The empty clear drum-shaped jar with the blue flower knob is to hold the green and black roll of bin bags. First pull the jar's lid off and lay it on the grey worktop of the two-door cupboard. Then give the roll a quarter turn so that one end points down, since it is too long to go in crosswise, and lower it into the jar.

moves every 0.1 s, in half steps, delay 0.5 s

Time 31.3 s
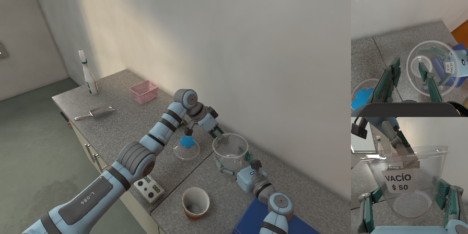C542 R560642353460521589591496542101e551630251 L553630366565576497528473408046e482608323

hold
hold
hold
L499498497
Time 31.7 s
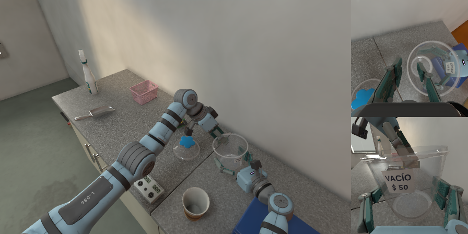C542 R560642353460521589591496542101e551630251 L553630366565576497528473408021e482608323

hold
hold
hold
R499498497499500502518
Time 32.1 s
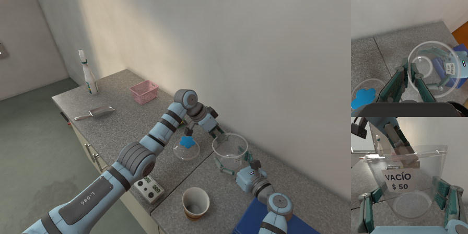C542 R560642353461521590591495541101e550631251 L553631366565576498530472409005e482608323

hold
hold
hold
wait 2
R509496484 L497486503
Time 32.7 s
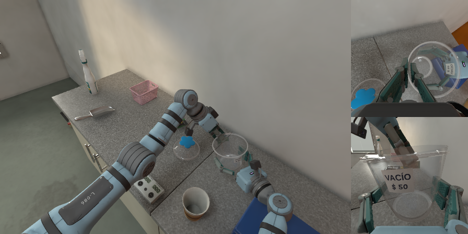C542 R560642353461520590591496540110e550632251 L553631366564576497529472408005e482608323

R517490466 L489472506500498500500
R527486440 L473476517499496502500
R531482422 L457488530500494504500
R528484429 L442496541500490506500
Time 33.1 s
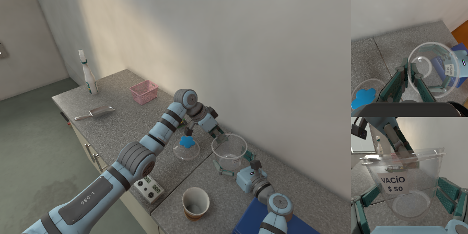C542 R560642353461520590591496541120e550632251 L553630366565576497528473408005e482608323

R518490451500496500500 L432500548498486506500
R509496473 L418504555498484506500
L409508557499484508500
L408508555499484508500
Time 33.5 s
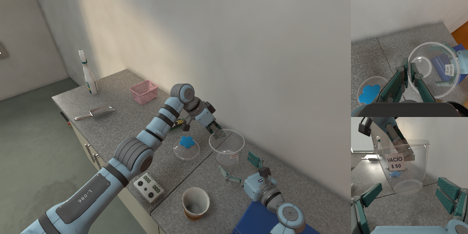C542 R566639341462521590592496540120e552644244 L547626370564577499531473409005e479603324

L407506552499484508500
L404506549500482506500
L402506548500482506500
L403508546501482507500
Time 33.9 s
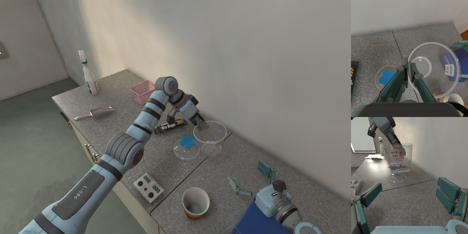C542 R569637334461521589591496541120e554647240 L530627381560580505542473413005e470605329

L402508541501480507500
L401510539502480505500
L400512536502482505500
L397514533502480505500
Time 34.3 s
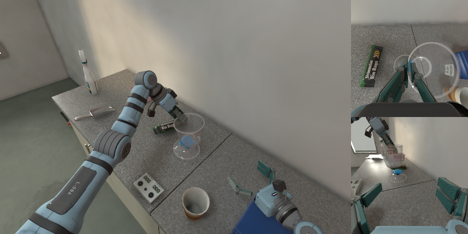C542 R569637334460521589591496541120e554646240 L509628393555582511554475420005e460605334

L397514528502478505500
L397516524502480505500
L397518518502480505500
L397522513502478505500
